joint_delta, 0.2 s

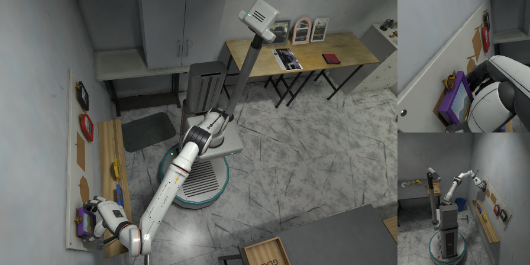R joints 44 47 59 152 -101 19, 413 -685 430, -3 -76 -65, -100 4 0, 94, tips 22 10 177, 29 126 178, 6 126 178, -17 119 173, -39 121 155. Torso joints 558. Base. Camera 642 -407 1419, -46 25 -85, 29 95 12

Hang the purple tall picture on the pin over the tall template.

R502498505496509497501t500499500i500501500m500502500r500501500l500501500 B500500500
